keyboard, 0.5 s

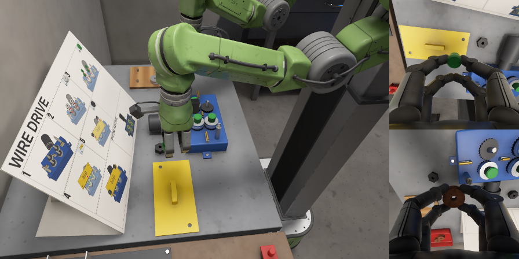R -4 510 705, -8 100 -1, 6 -1 -100, 16, tips 21 -15 144, 18 17 145, -18 13 144, -18 -13 145. L -17 510 413, -1 100 0, -21 0 98, 13, tips 18 15 145, 18 -15 145, -18 -5 142, -18 4 142. Base. Camera 635, 4 74 67, 100 -6 0

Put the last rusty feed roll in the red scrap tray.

R> a102 f4 w83 j7 x15 index 1 0 0 middle 1 0 0 ring 1 1 1 L> x13
